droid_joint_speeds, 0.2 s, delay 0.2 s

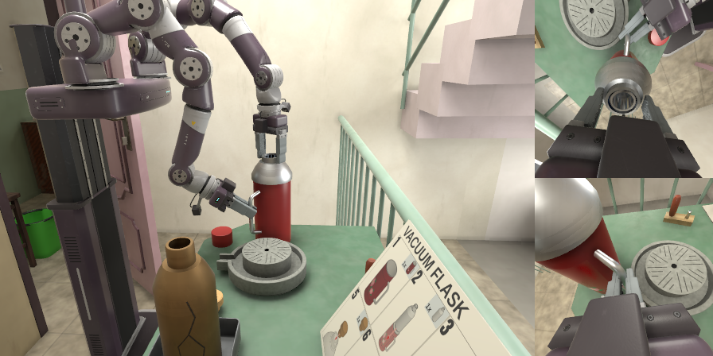R joints -7 68 65 67 0 -74 0, 427 -147 132, 81 9 -57, 11 -99 0, 11. L joints -32 56 22 61 -2 40 -99, 485 -69 275, 1 2 -100, -74 68 0, 70. Torso joints 936. Base. Camera 520 -1014 539, -5 94 -33, 100 4 -2

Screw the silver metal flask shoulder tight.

[0.00, 0.00, 0.00, 0.00, 0.00, 0.00, 0.00, 1.00, 0.01, 0.01, -0.02, -0.04, 0.04, 0.07, 1.92, 0.26, 0.000, 0.000, 0.000, 0.00]
